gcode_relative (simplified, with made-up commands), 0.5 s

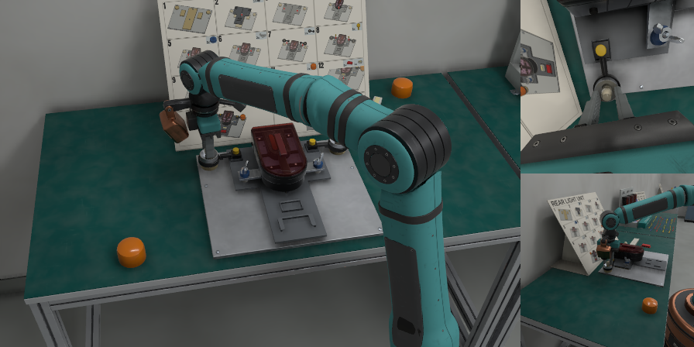R 679 347 66, 0 -1 -100, -100 -6 0, 26. Base. Camera -447 483 1035, 71 -17 -68, -23 -97 1

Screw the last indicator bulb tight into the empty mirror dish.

G91 G1 X-0.4 Y-0.1 Z0.3 A0.3 B-0.2 C55.9 S26.0
